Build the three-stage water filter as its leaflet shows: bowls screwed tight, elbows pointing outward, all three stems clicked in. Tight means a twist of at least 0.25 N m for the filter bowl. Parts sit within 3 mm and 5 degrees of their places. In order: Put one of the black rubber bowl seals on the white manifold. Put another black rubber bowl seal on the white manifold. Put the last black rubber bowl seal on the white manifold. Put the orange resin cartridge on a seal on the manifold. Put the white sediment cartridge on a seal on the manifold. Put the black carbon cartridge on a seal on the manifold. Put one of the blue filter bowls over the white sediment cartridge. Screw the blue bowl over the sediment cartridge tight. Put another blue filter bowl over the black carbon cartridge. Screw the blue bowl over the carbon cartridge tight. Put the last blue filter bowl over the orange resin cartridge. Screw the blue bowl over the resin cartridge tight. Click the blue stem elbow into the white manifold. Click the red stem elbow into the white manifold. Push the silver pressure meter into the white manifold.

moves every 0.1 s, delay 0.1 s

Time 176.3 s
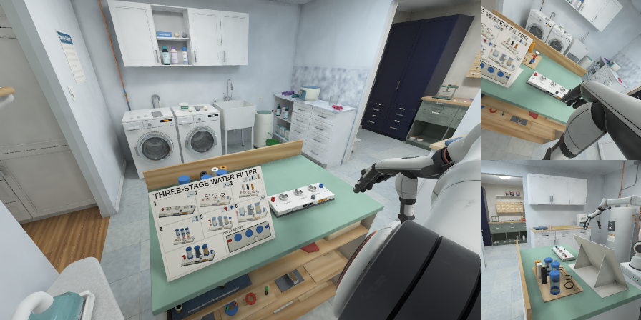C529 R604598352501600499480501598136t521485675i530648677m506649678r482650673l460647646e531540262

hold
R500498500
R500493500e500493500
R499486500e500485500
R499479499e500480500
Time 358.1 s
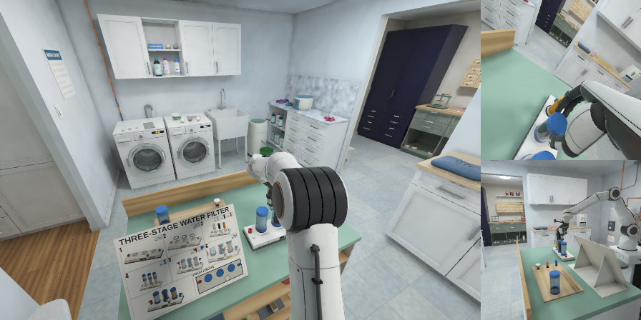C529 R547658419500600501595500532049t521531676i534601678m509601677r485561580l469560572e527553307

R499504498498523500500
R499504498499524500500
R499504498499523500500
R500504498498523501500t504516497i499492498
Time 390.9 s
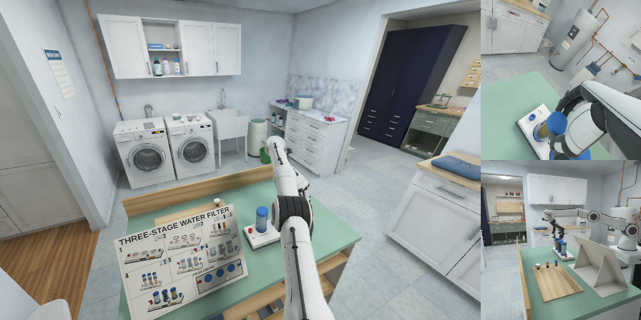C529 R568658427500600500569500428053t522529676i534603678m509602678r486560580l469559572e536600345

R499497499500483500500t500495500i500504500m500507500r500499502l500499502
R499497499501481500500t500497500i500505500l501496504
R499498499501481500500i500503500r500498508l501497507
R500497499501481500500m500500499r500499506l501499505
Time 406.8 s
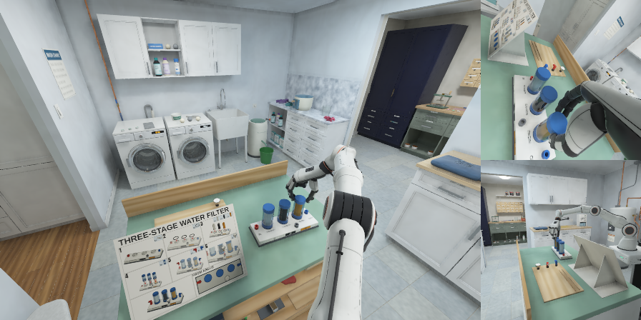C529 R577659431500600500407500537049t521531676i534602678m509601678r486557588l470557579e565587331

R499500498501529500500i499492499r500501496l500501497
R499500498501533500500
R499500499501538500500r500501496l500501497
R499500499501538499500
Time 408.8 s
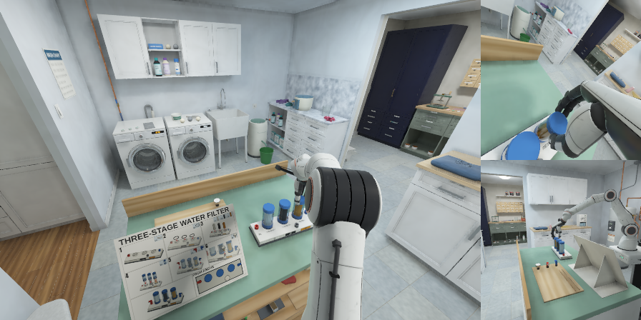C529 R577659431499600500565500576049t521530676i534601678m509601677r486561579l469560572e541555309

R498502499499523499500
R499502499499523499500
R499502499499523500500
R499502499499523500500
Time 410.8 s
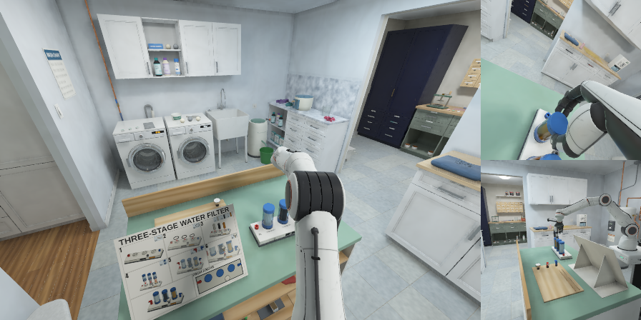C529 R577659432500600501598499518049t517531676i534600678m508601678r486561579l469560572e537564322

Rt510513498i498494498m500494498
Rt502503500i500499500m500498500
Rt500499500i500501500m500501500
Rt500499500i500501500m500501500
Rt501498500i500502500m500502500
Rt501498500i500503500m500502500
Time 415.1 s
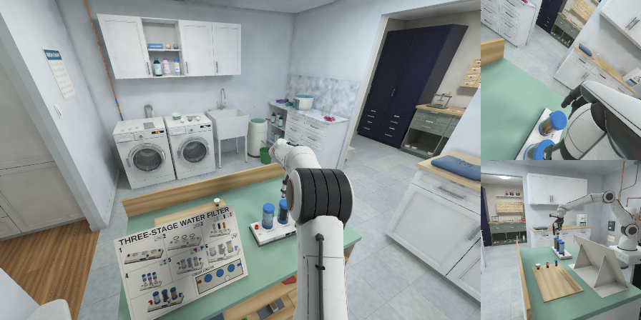C529 R567649432497600500591502541067t521506677i522627678m509562606r486557593l470556585e535558314

R474497499500483503500t500512500i500488500
R472499499500483503500t500510500i500488500
R471500499500483503500t500510500i500495500
R470501499500483503500t500502500i500495500
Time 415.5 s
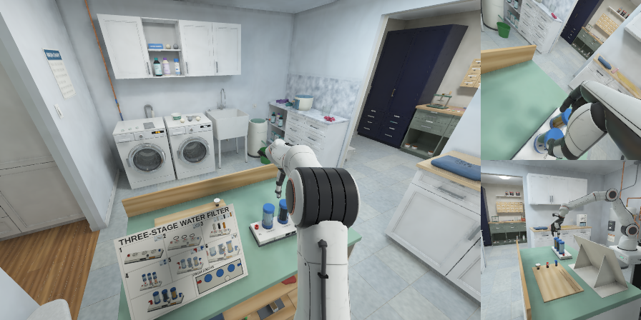C529 R556648432494600498578506563045t521520677i522611678m509562606r486557593l470556585e533555309

R469503498500483503500t500502500i500497500
R468504499501483503500t500499500i500498500
R466504499501483503500t500509499i500492499m500500498r500500498l500500498
R467506498500483503500t500503500i500499500m500499500r500500501l500499500
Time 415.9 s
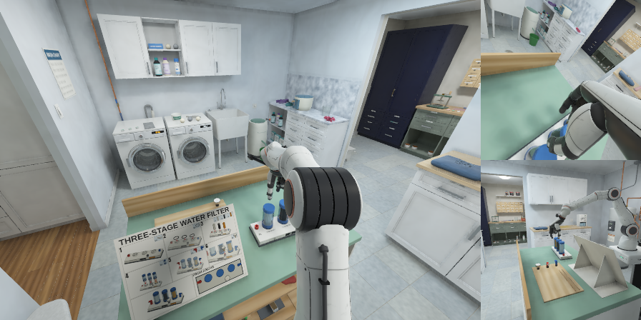C529 R542650432492600496558508581041t522523677i522608678m509562606r486557593l470556585e532553306

R466508497500483503500t500501500m500500501r500500501
R466511497500483503500m500500501l500500501
R467513497500483503500
R467516497500483503500
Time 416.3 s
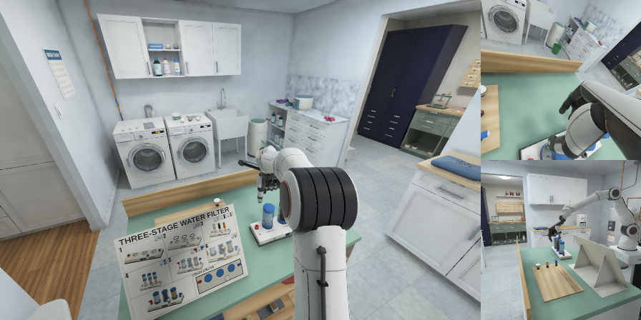C529 R525655431491599492532510594037t521526677i522607678m509562606r486557594l469555585e530553306

R467516497500483503500
R467516496500482503500
R467516496500483504500
R467516496500483504500
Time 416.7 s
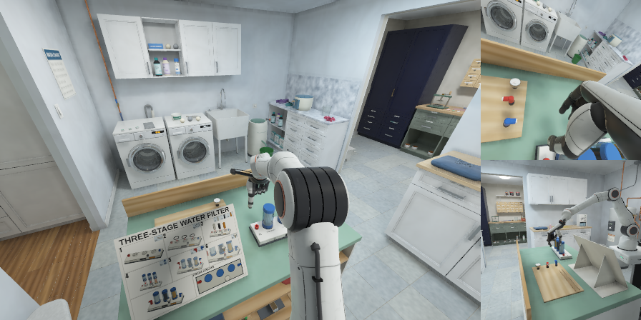C529 R512661430491599490509511599037t521526677i522607678m509562606r486557594l469555585e528554308

R467517497499483503500
R466517497500483503500
R466518497500483504500
R469516497500484504500
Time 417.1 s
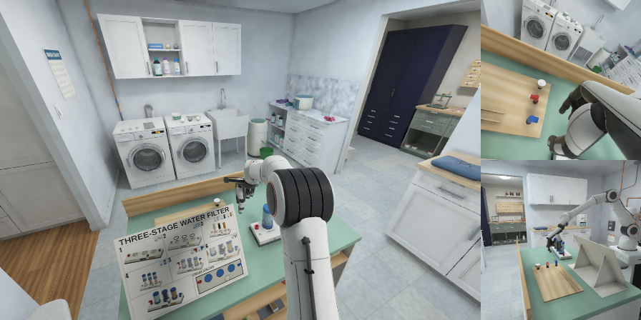C529 R498669429491599486483512598037t521526677i522607678m509562606r486557594l469555585e526557313

R469517497500484503500
R473516497500486503500
R480513497499490503500
R489508498500494502500
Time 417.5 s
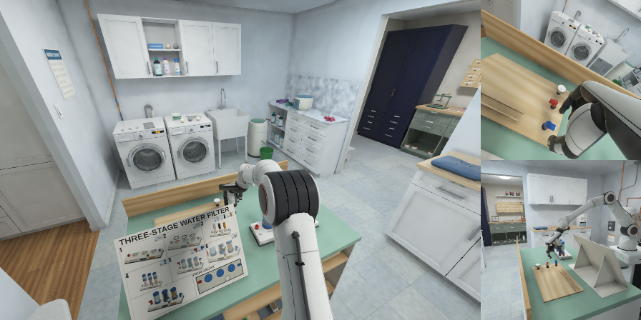C529 R485677428492598483460513591037t521526677i522607678m509562606r486557594l469555585e523563320

R496503499500498502500
hold
R501499499
hold
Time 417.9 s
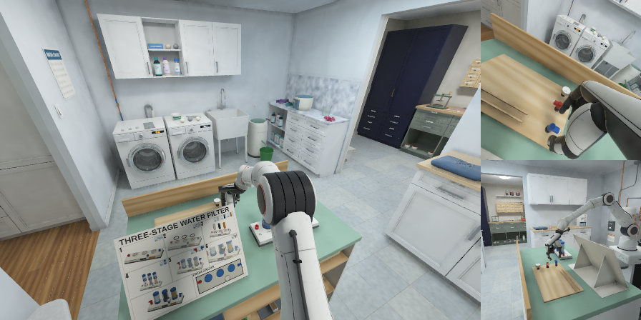C529 R483678428491598483458512590037t521526677i522607678m509562606r486557594l469555585e522564320

hold
hold
hold
hold
R501499499
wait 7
R502504500t500506500i500495500
R503509500499499500500t500512500i500489500
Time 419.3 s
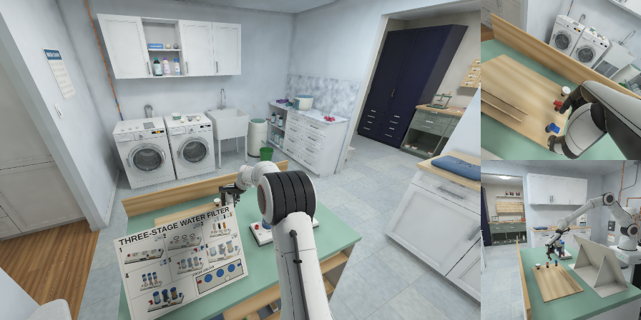C529 R483678428491598483458512590037t521526677i522607678m509562606r486557594l469555585e522564320

R503511500498499500500t500512500i500488500
R503510500t500511500i500488500
R502507500t500501499i500497499r500500499
R501507499500500500500t500507498i500492498m500500497r500500497l501500497
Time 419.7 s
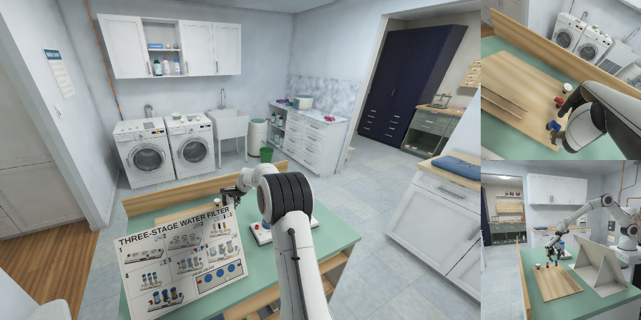C529 R484683428491598481457514589016t522540677i522593678m509562605r486557594l469555585e523566323

R500507498t500502500i500498500m500501500r499500500l501500500
R500506499t500501501i499499501m500500501
R500503499t500496501i499503501r500500502
Rt500505499i500494499m500500499r500500499l500500499
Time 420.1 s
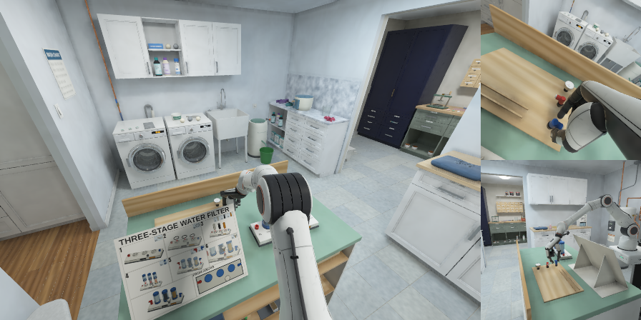C529 R484686428491598480457514589014t521541676i522591678m509562605r486557594l470555584e522567324

Rt500502500i500499500m499500500r501500500l501500500
Rt500503499i500496499m500500499r500500499l500500499
Rt500499501i500500501m500500501r500500501l500500501
Rt500502501i500497501
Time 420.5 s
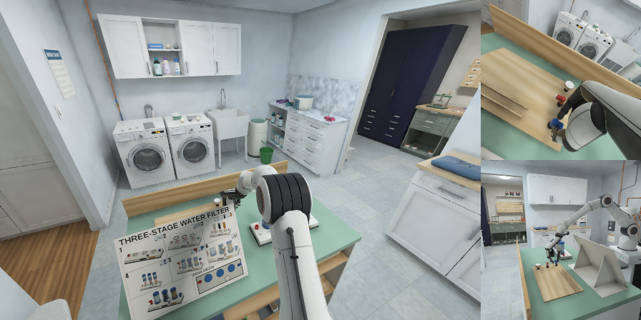C529 R484686428491598480457514589010t522544676i522588678m509562605r486557593l470555584e522568324

Ri500497501
Rt500505500i501494500
Rt500506500i501493500
Ri501493500
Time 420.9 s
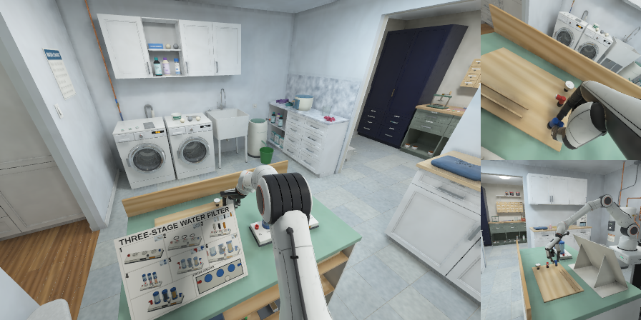C529 R484686428491598480457514589005t522547677i523584679m509562605r486557594l470555585e522568324

Rt500503499i500495498
Rt501510497i502490496m500500497r500500497l501501497
Rt501517494i502484493m500499495r500500496l501501496
Rt502518494i503483494r500500496
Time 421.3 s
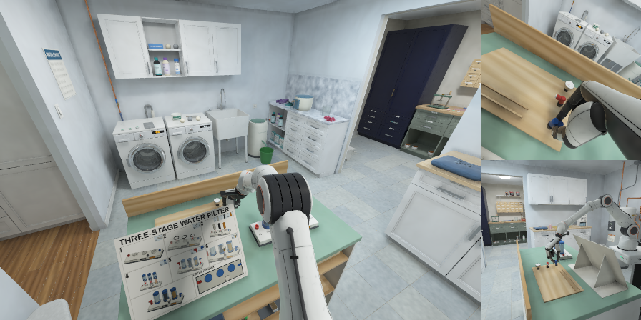C529 R484686428491598480457514589002t522548677i523581678m509562604r486557592l470556583e522568324

Rt502519494i503483494m500500495r500500496l501501496
Rt501518494m500500495r500500496
Rr500500496l501501497
Rm500500496r500501496l500501497
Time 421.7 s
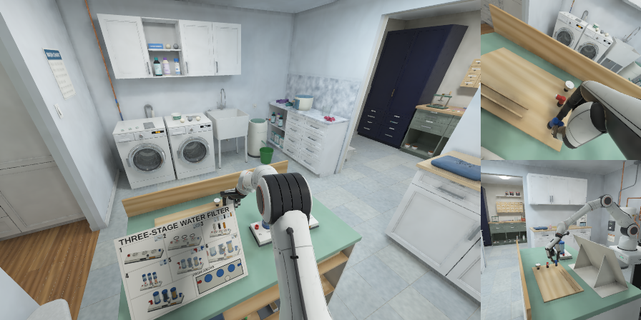C529 R484686428491598480457514589001t522549676i523581678m509562597r486557587l470557578e522568324

R500498499m500500496r500501496l500501497
R501492499
R502486500m500500496r499501496l500501497
R505483501
